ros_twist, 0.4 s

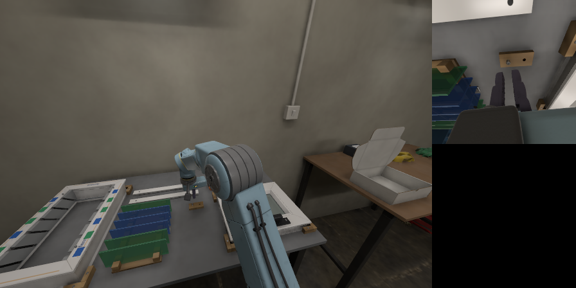R 560 172 69, 0 0 -100, 14 -99 0, 13. Camera 31 165 557, 90 -20 -40, -22 -98 0

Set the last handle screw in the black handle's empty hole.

twist: {linear: {x: 0.001, y: 0.001, z: -0.039}, angular: {x: 0.00, y: 0.00, z: 0.01}}
gripper: {position: 0.013}
